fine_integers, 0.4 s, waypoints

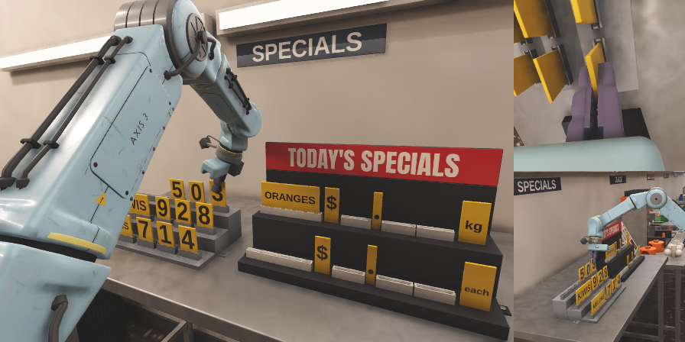R 642 196 151, 0 43 -90, 100 0 0, 3. Base. Camera 30 -233 357, 87 44 -22, 44 -90 -3
64188,19638,15137,-19804,-19732,-4425,271,0,0,0

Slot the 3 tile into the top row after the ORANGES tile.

61944,17410,20137,-19893,-19658,-4434,0,3,53,-1
